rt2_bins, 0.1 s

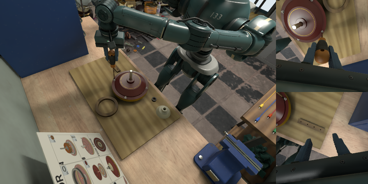R 447 -332 193, 28 20 -94, 57 -82 0, 54. L 533 -102 213, -2 -1 -100, 82 -58 -1, 30. Base. Camera 750 355 667, -38 -43 -82, -82 57 8

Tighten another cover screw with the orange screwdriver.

0 128 128 128 128 128 128 130 128 128 127 128 128 136 211 128 128 128
